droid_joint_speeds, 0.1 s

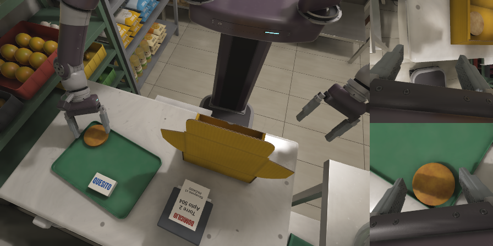R joints 38 67 15 65 64 35 61, 558 -431 47, 51 25 -82, 44 -90 0, 94. L joints 35 17 48 110 101 36 35, 380 257 127, 47 -37 -80, -25 -93 28, 94. Torso joints 814. Base. Camera 770 -11 682, -46 -17 -87, -30 95 -3

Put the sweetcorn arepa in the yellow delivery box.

[0.00, 0.08, 0.00, -0.06, 0.02, -0.01, -0.02, 0.00, 0.00, 0.00, 0.00, 0.00, 0.00, 0.00, 0.00, 0.00, 0.000, 0.000, 0.000, 0.00]
